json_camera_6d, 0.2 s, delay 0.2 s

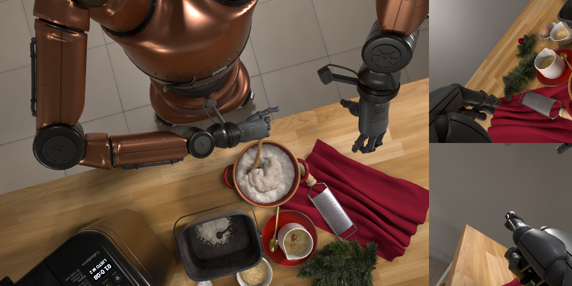R 142 -64 895, 51 -27 82, 85 1 -52, 0, tips 46 84 65, 19 39 47, 4 38 44, -10 35 39. L 280 -36 679, 0 5 100, -26 -96 5, 81, tips 13 10 103, 18 -89 104, 3 -89 105, -11 -90 102. Camera 1866, 0 -5 -100
{"right": {"position": [0.142, -0.064, 0.895], "rotation": [-0.132, -0.961, -0.241, 0.851, 0.015, -0.525], "gripper": 0.000, "thumb": [0.046, 0.084, 0.065], "index": [0.019, 0.039, 0.047], "middle": [0.004, 0.038, 0.044], "ring": [-0.010, 0.035, 0.039]}, "left": {"position": [0.280, -0.036, 0.679], "rotation": [-0.964, 0.264, -0.011, -0.265, -0.963, 0.049], "gripper": 0.081, "thumb": [0.013, 0.010, 0.103], "index": [0.018, -0.089, 0.104], "middle": [0.003, -0.089, 0.105], "ring": [-0.011, -0.090, 0.102]}}

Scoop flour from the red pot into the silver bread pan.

{"right": {"position": [0.144, -0.060, 0.940], "rotation": [-0.150, -0.987, 0.054, 0.827, -0.155, -0.541], "gripper": 0.000, "thumb": [0.046, 0.084, 0.065], "index": [0.019, 0.041, 0.047], "middle": [0.004, 0.040, 0.044], "ring": [-0.010, 0.037, 0.039]}, "left": {"position": [0.280, -0.035, 0.679], "rotation": [-0.964, 0.265, -0.011, -0.265, -0.963, 0.049], "gripper": 0.081, "thumb": [0.013, 0.010, 0.103], "index": [0.018, -0.089, 0.104], "middle": [0.003, -0.089, 0.105], "ring": [-0.011, -0.090, 0.102]}}
